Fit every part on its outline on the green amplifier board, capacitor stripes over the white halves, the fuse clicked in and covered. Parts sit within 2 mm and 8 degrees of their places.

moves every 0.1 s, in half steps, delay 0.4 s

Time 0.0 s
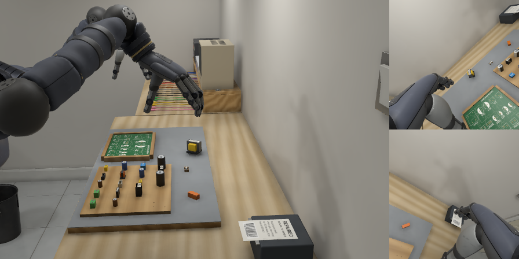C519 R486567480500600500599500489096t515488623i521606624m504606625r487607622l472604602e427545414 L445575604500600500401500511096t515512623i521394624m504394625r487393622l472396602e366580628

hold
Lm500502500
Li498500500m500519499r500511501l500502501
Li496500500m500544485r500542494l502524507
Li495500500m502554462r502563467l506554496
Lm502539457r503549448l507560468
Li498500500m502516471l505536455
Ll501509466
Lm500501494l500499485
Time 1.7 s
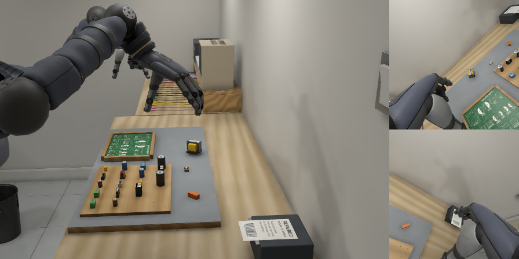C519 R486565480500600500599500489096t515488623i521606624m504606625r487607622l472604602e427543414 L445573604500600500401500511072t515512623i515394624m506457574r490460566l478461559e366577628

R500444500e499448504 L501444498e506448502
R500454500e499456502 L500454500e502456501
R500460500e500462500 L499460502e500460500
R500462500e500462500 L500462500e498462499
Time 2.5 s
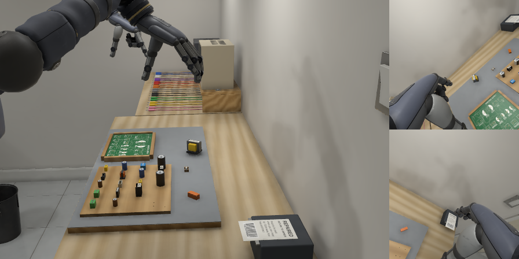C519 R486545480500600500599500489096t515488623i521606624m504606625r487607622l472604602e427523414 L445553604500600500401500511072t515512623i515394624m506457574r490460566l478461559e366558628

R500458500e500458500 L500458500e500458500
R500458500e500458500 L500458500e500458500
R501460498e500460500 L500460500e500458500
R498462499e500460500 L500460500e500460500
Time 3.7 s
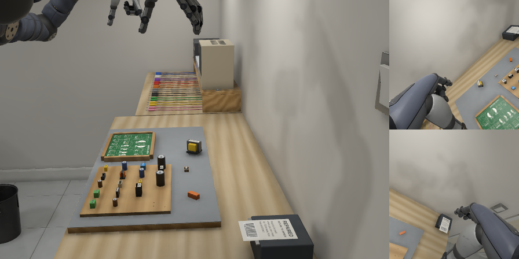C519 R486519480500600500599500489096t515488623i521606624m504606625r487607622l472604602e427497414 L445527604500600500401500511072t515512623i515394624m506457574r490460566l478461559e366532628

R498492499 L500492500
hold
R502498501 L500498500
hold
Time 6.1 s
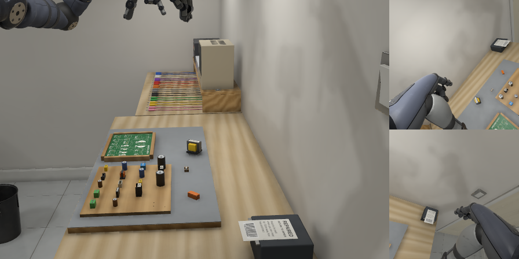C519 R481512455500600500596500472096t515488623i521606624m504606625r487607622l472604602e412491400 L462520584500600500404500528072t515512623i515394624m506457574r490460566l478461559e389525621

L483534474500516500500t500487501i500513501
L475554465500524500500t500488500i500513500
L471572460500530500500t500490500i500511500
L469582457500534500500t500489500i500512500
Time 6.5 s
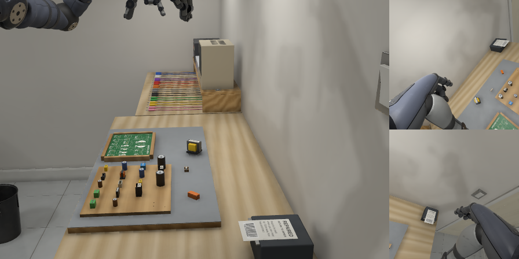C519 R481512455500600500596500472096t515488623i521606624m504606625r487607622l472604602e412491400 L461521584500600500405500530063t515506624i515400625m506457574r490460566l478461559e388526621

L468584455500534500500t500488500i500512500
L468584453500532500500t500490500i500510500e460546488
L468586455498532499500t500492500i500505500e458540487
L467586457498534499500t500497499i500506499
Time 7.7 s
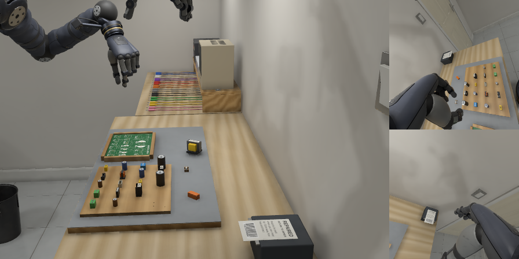C519 R481512455500600500596500472096t515488623i521606624m504606625r487607622l472604602e412491400 L442573556500600501447500585021t515478624i515429625m506457574r490460566l479461559e367552614

L469584457500532500500
L469584457500532500500
L472584460500528500500
L477582466500524500500
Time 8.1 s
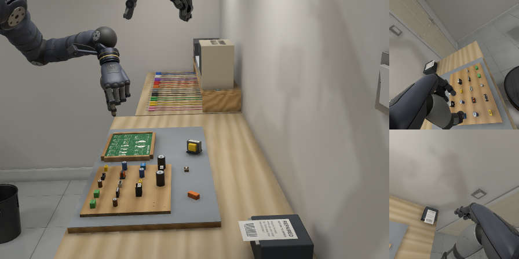C519 R481512455500600500596500472096t515488623i521606624m504606625r487607622l472604602e412491400 L435592546500600500470500595024t515480624i515427626m506457574r490460566l479461559e366554612

L484576476498518499500
L490566486498510499500
L495556494500504500500
L499544498
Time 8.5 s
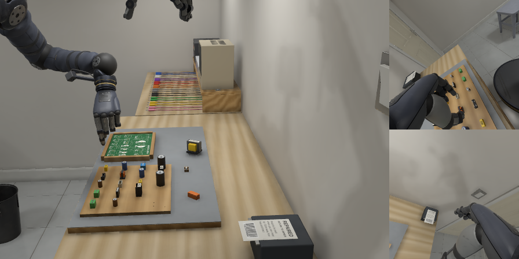C519 R481512455500600500596500472096t515488623i521606624m504606625r487607622l472604602e412491400 L430610537500600501491499600024t515480624i515427626m506457574r490460566l479461559e369558610

L500532500
L500520500
L500512500
hold
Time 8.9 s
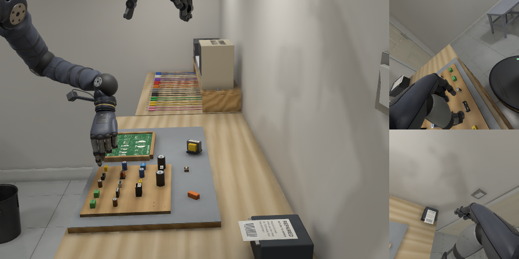C519 R481512455500600500596500472096t515488623i521606624m504606625r487607622l472604602e412491400 L428623535500600500496500600024t515480624i515427626m506457574r490460566l479461559e369563606

hold
hold
L500508500
L499518502
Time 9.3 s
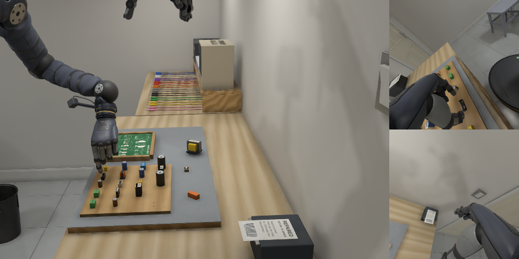C519 R481512455500600500596500472096t515488623i521606624m504606625r487607622l472604602e412491400 L428626535500600500496500600024t515480624i515427626m506457574r490460566l479461559e369564605

L499526502
L499528502t500495500i500504500
L500524500i500505500
L500516500t500495500i500505500
Lt500496500i500505500
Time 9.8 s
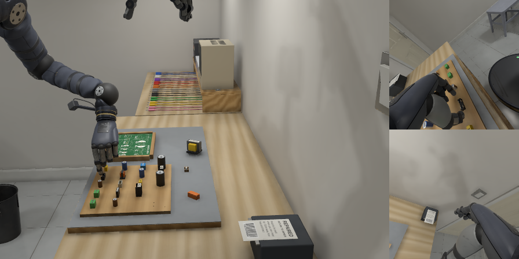C519 R481512455500600500596500472096t515488623i521606624m504606625r487607622l472604602e412491400 L428629536500600500496500600024t515480624i515427626m506457574r490460566l479461559e368565604

Lt500496500i500506500
L500500500t500496500i500501500
Lt500499500
L500492500t500497499i501507498m500500499r500500499
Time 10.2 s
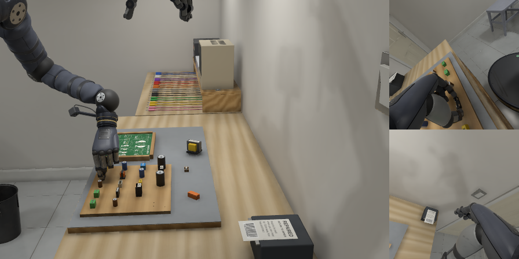C519 R481512455500600500596500472096t515488623i521606624m504606625r487607622l472604602e412491400 L428633536500600500496500600015t516474624i515431626m506457574r490460566l479461559e368566603

L499480502t500495499i501510498m500500497r500500497l500500498
L501464511i500508498
L498452527t500496499i500505499m500500497r500500497l501500497e493470523
L498464556t500498500i500502500m500500497r500500497e480458530
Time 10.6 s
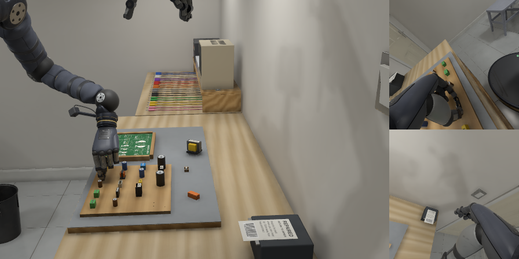C519 R481512455500600500596500472096t515488623i521606624m504606625r487607622l472604602e412491400 L428632535500600500496500600013t516473624i516433626m506457574r490460566l479461559e368566603

L497482585t500498500i500502500m500500497l501499498e474452532
L496494603t499499501i499500501m500500504r500500504l500500503e468454530
L495498597t500498501i500501501
L498500554t499497501
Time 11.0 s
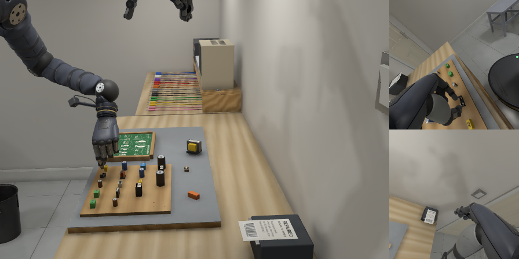C519 R481512455500600500596500472096t515488623i521606624m504606625r487607622l472604602e412490400 L428624542500600500496500600004t516468623i516441624m506457570r490460562l479461556e366560608

L500500515500500500500t500495500i501504500l500500501
L501500498t500494500i500504501
Lt500494500i500504501
Lt500495500i501506500
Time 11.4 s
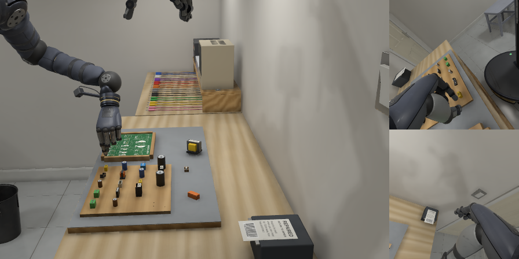C519 R481512455500600500596500472096t515488623i521606624m504606625r487607622l472604602e412491400 L427624560500600500496500600001t515465625i516442625m506457574r490460566l479461559e361552613

Lt500495499i501507498
L499500496498500499500t500498499i500504499
L500500487496502499500t500507499i499493500
L501500469492506500500t500517500i499483500
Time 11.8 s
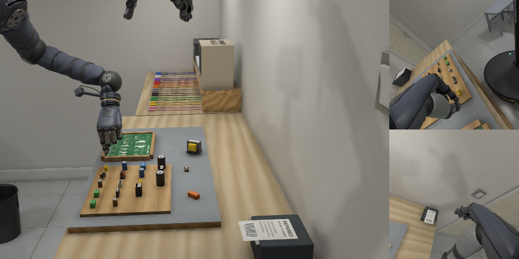C519 R481512455500600500596500472096t515488623i521606624m504606625r487607622l472604602e412491400 L428624560500600500496500600000t515459625i516446626m506457574r490460566l479461559e361552613

L502500444483512501500t500519500i499480499
L503500428479514502500
L503500421477514501500
L502500434479512500500
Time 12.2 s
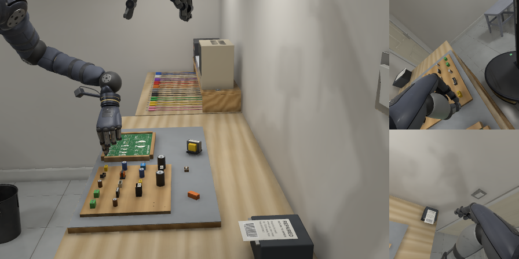C519 R481512455500600500596500472096t515488623i521606624m504606625r487607622l472604602e412491400 L428624555500600495499505600008t515470625i516436626m506457574r490460566l479461559e361554612

L500500452485510502500t500501500
L501502471491506501500
L500506487
L499508498498500499500
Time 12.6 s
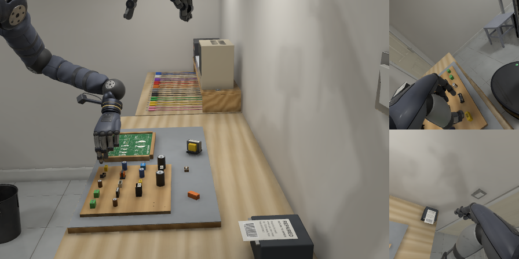C519 R481512455500600500596500472096t515488623i521606624m504606625r487607622l472604602e412491400 L428624541499598481508519598022t515479624i515427625m506457574r490460566l479461559e367562607

L500508500
L500508500
hold
hold
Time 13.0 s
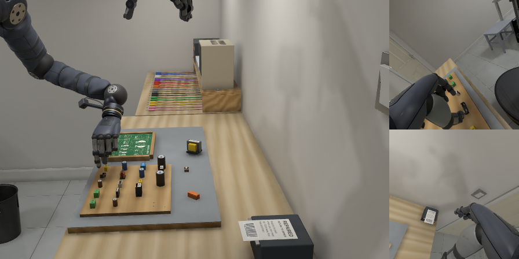C519 R481512455500600500596500472096t515488623i521606624m504606625r487607622l472604602e412491400 L428625536498597477511523597023t515480624i515426625m506457574r490460566l479461559e368564605

hold
L500508500t500497499i500501500
L500518500502500501500t500493499i500505500m500500498r500499498l500500499
L500526500t500498500i500501500m500500501r500499500l501500500
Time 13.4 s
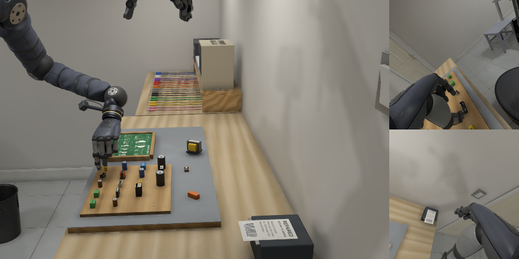C519 R481512455500600500596500472096t515488623i521606624m504606625r487607622l472604602e412491400 L428626536498597477511523597023t515480624i515426625m506457574r490460566l479461559e368565604

L500530500t500495500i500504500m500500499r500500499l500500499
L500524500t500498500i500504500m500500501r500500501l500500501
L500514500t500497500
L500506500t500497500i500504500r500500501
L500504500t500501500i500501500
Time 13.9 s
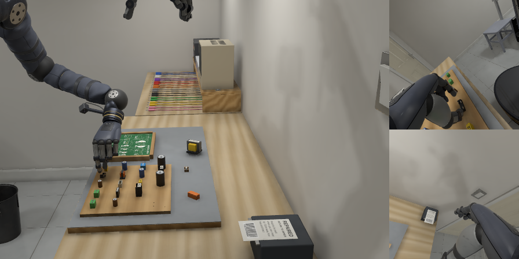C519 R481512455500600500596500472096t515488623i521606624m504606625r487607622l472604602e412491400 L428630537497597477511523597018t515475624i515429625m506457574r490459565l479461559e368567603

Lt500497499i500504499m500500499r500500499l500500499
Lt500495499i500506498m500500497r500500497l501500497
L500500500t500494499i501507498
L499498502i501506499m500500497r500500497l501499497
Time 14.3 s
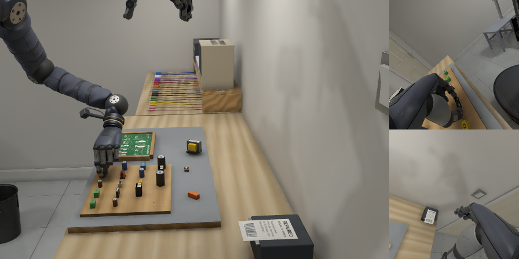C519 R481512455500600500596500472096t515488623i521606624m504606625r487607622l472604602e412491400 L429633537498597477511523597013t515473624i515432625m506457574r490460566l478461560e368568602

L499494502m500500497r500500497
L499488504m500500497r500500497l500500498
L499482504m500500497r500500497l500500498
L500476508
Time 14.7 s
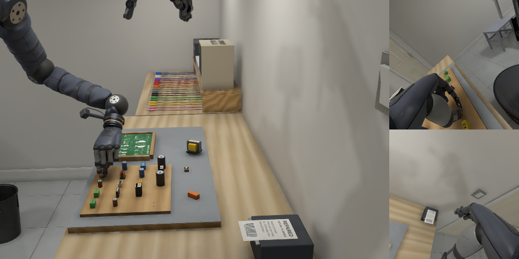C519 R481512455500600500596500472096t515488623i521606624m504606625r487607622l472604602e412491400 L429633537497597478511523597012t515472624i515433625m506457571r490460563l479461557e368568602

L499462529502498501500m500499498r500499498l500499498
L498452556506496500500
L498462583509496499500
L496480601509496499500m500500499r499499499l500499499
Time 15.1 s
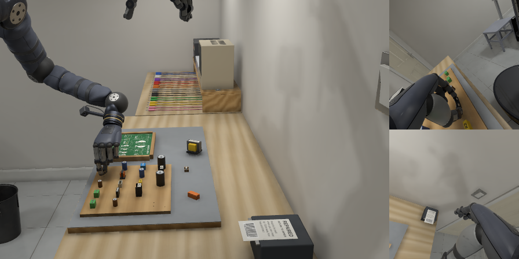C519 R481512455500600500596500472096t515488623i521606624m504606625r487607622l472604602e412491400 L429630537498597478511523597012t515472624i515433625m507457567r490460560l479460554e368566604

L496492610508494500500
L495498611510494501500
L497502612511494499500
L498502610511494499500
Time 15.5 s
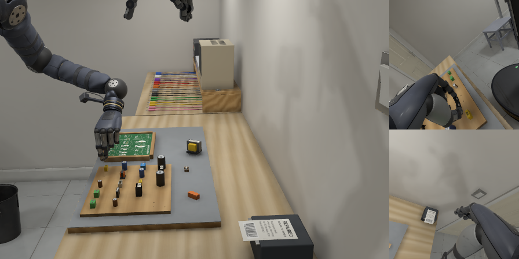C519 R481512455500600500596500472096t515488623i521606624m504606625r487607622l472604602e412491400 L428622551499598482508518598013t515472624i515433625m507456566r490459558l479459553e363556611

L498504610510494501500
L498508610510494501500
L496520610511494499500e506486508
L498530604511494499500
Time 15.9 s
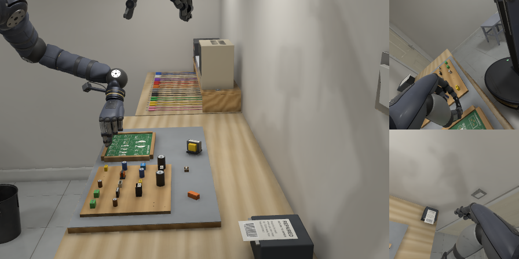C519 R481512455500600500596500472096t515488623i521606624m504606625r487607622l472604602e412491400 L427621576500599488503512599013t515472624i515433625m507456565r490458557l478458552e358550614

L498534587510496501500
L498532566508496500500
L498522541
L498512520
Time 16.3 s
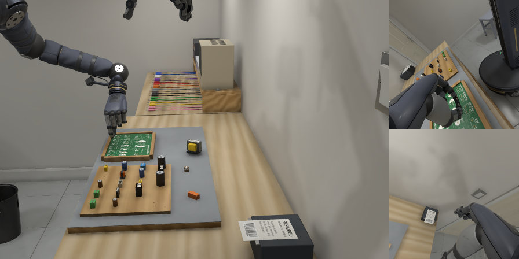C519 R481512455500600500596500472096t515488623i521606624m504606625r487607622l472604602e412491400 L426624600501600495499505600013t515472624i515433625m507456565r490458557l478458552e359547615

L500504506502500501500
hold
L501500498
hold
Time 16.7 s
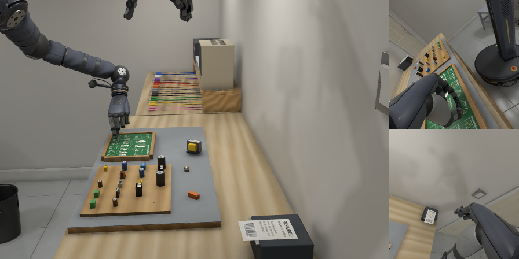C519 R481512455500600500596500472096t515488623i521606624m504606625r487607622l472604602e412491400 L426630613500600499496501600013t515472624i515433625m507456565r490458557l478458552e362549615

L500500500502500501500
L501502498510498503500
L499502498516498503500
L499504498511498504500
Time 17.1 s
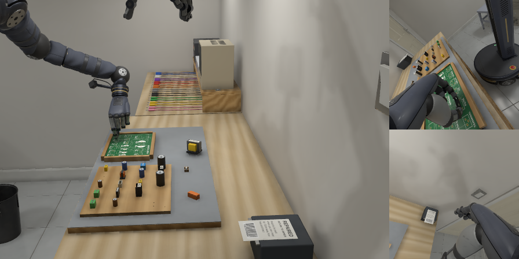C519 R481512455500600500596500472096t515488623i521606624m504606625r487607622l472604602e412491400 L426630613500600500496500600013t515472624i515433625m507456565r490458557l478458552e363549615

L500506500
L500506500502500501500
L500506500
L500504500
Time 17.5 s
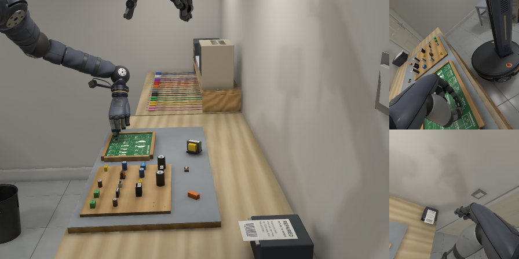C519 R481512455500600500596500472096t515488623i521606624m504606625r487607622l472604602e412491400 L426631613498600508495492600013t515472624i515433625m507456565r490458557l478458552e362547616

hold
hold
L498504499499500498500t500497499i500503499
L498506499t500499500i500500501
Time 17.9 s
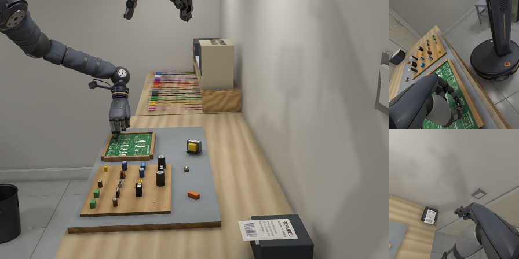C519 R481512455500600500596500472096t515488623i521606624m504606625r487607622l472604602e412491400 L426632613498600509495491599013t515472624i515433625m507456565r490458557l478458552e362548615

L500504500499500498500t500501500i500498500
Lt500502500i500496500
Lt500502500
L500502500
L498494499502498501500i500496501
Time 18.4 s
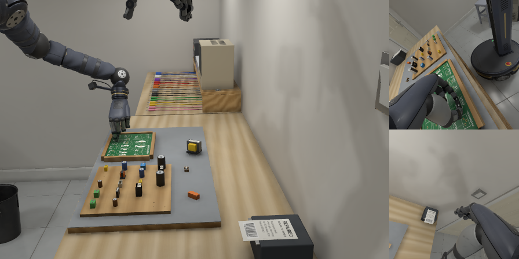C519 R481512455500600500596500472096t515488623i521606624m504606625r487607622l472604602e412491400 L426632613499600508495492600014t515473624i515433625m507456565r490458557l478458552e362548615

L500484494502496501500
L505468470500486500500t500501500i500499500m500500502r500500502l500501502
L511458445498472499500t500496500i499504500m500501509r500502509l501503508e464486502
L515468417498460499500i499505500l501502507e459494496
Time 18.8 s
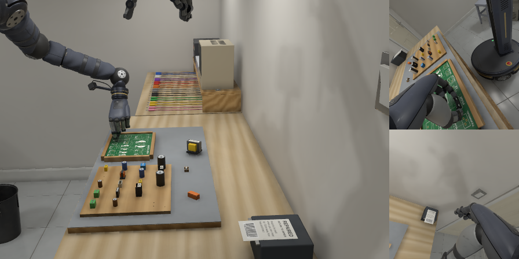C519 R481512455500600500596500472096t515488623i521606624m504606625r487607622l472604602e412491400 L426632613499600508495492600017t515475624i516431625m507456565r490458557l478458552e362548615

L518484399498452499500i500505500
L520494393496446499500r500500501
L523498392497446497500t501494499i501507498m500499498r500499498l500500498
L521500391497446497500t501500500i500502500m500499501r500499500l500500501
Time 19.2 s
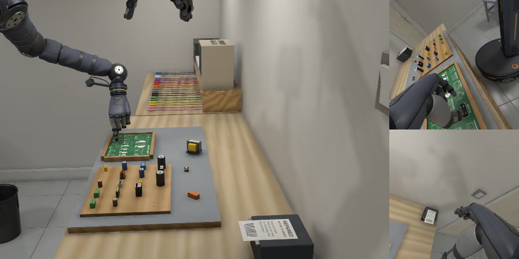C519 R481512455500600500596500472096t515488623i521606624m504606625r487607622l472604602e412491400 L428626605498600508480492598015t515474624i515431626m507457571r490460563l479461557e355546615

L521500391497446497500t500497499i500505499m499500500r500500499l500500499
L519500391497446497500t500501500i500499500m500500502r500500501l500500501e481562452
L521498389497446497500t499501501i499498501m500500501e478592422
L521498391499444498500r500500501e478608393
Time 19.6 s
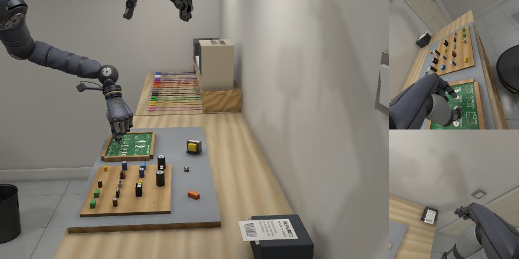C519 R481512455500600500596500472096t515488623i521606624m504606625r487607622l472604602e412491400 L432625582497600505445494583007t515469624i516437625m507456572r490460565l479461558e349550611

L520500393499444498500e482610369
L520502393499446498500e486602347
L522502394501448498500e499582351
L520504400501450498500e516554388
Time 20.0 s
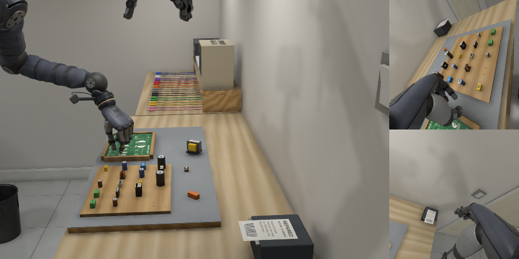C519 R481512455500600500596500472096t515488623i521606624m504606625r487607622l472604602e412491400 L437625558497600502417497555009t515470624i515436625m507456574r490460566l478461559e345568596

L518510414501456496500e523534425
L512512439501468496500e524520457
L507510462501480498500e520510481
L503508484500490500500e516504501
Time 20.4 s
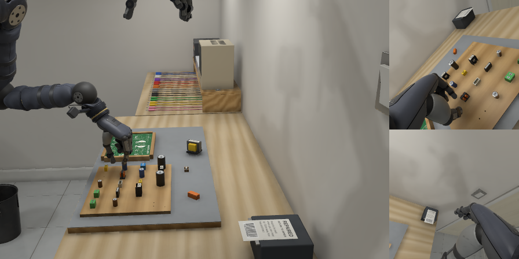C519 R481512455500600500596500472096t515488623i521606624m504606625r487607622l472604602e412491400 L441625534498600500402498518010t515470625i515435626m507456574r490460566l478461559e345586566

L501504496e511500512
Le505498510
hold
hold
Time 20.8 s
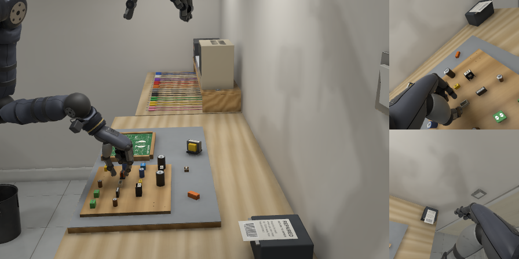C519 R481512455500600500596500472096t515488623i521606624m504606625r487607622l472604602e412491400 L444627522500600500400500497010t515470625i515435626m507456574r490460566l478461559e350589561

hold
L498508499e503500509
L499516498e507498517
L499522498e512496522
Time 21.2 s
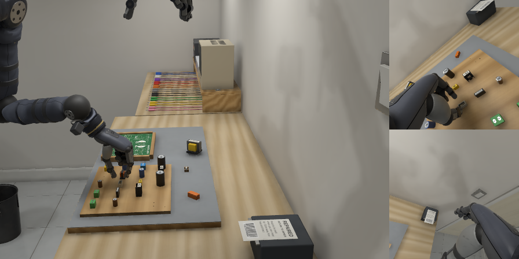C519 R481512455500600500596500472096t515488623i521606624m504606625r487607622l472604602e412491400 L444627522500600500400500496010t515470625i515435626m507456574r490460566l478461559e350589562

L500524500t500495500i501507500e508496515
L500520500t500494500e503498505
L498512499t500494500i501508500
L498506499t500495500i501507500
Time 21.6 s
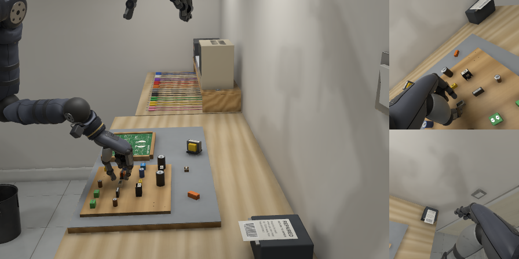C519 R481512455500600500596500472096t515488623i521606624m504606625r487607622l472604602e412491400 L444631522500600500400500496009t515470625i515436626m507456574r490460566l478461559e352588565

Lt500499499
Lt501495498i501507497m500500499r500500499l501500499
L500498500t501493498i501508497m500500497r500500497l501500497
L500488500i501507497
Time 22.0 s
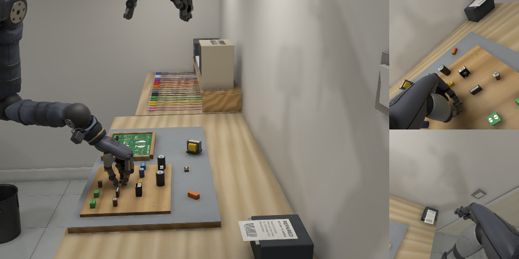C519 R481512455500600500596500472096t515488623i521606624m504606625r487607622l472604602e412491400 L444633522500600500400500496000t515465625i516443627m506456574r490460566l478461559e352588566

L499474502m500500497r500500497l500500497
L497454510t500494498m500500497r500500497
L493440523i501506498m500500497l500499498
L486452554
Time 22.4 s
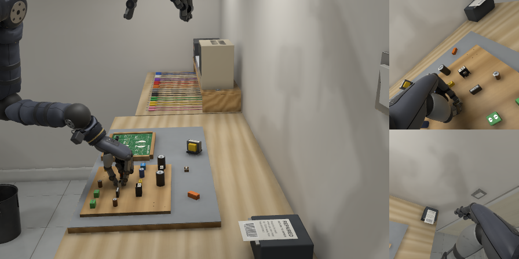C519 R481512455500600500596500472096t515488623i521606624m504606625r487607622l472604602e412491400 L444633522500600500400500496000t515465625i516444626m506456572r490460564l479461557e352588566

L481474584t501494498m500500497r500499498l500499499
L475490601
L474498607
L474500607e456428581
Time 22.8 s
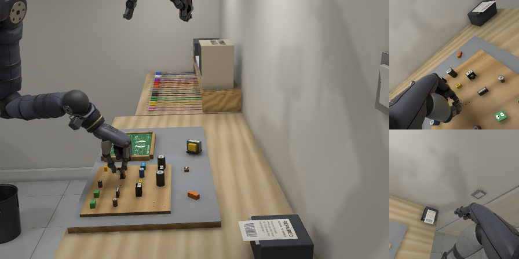C519 R481512454500600500596500472096t515488623i521606624m504606625r487607622l472604602e412491400 L442622528500600500400500496000t514465624i516444626m507456568r490460561l478460555e350586571

L474500607e458422575
L474504607e457420564
L472508606e461422553
L473518603e468428543
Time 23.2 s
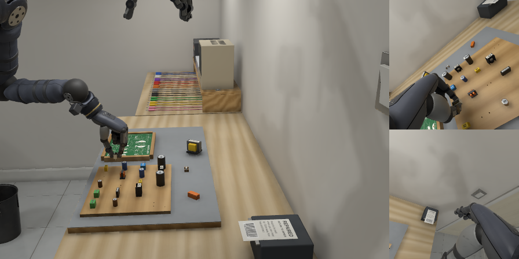C519 R481512455500600500596500472096t515488623i521606624m504606625r487607622l472604602e412491400 L436621550500600500400500497000t515465624i516444626m507456566r490459559l478459554e341573588

L475530597e479440533
L480534578e489458522
L487532557e498476514
L493522531e500490506
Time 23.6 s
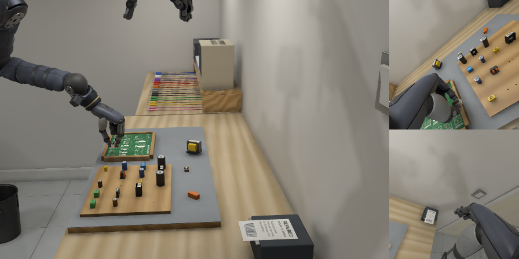C519 R481512455500600500596500472096t515488623i521606624m504606625r487607622l472604602e412491400 L430623573500600499400500497000t515465624i516444626m507456566r490459559l478459554e333556600

L496512511e499498502
L497506503
hold
hold
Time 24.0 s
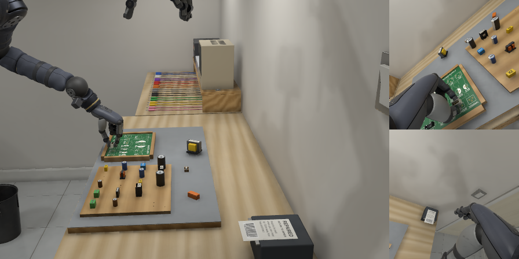C519 R481512455500600500596500472096t515488623i521606624m504606625r487607622l472604602e412491400 L427629586500600499400500497000t515465624i516444626m507456566r490459559l478459554e332549604

hold
L501500498503494497500
L501502496504488493500
L501506496
L499508498
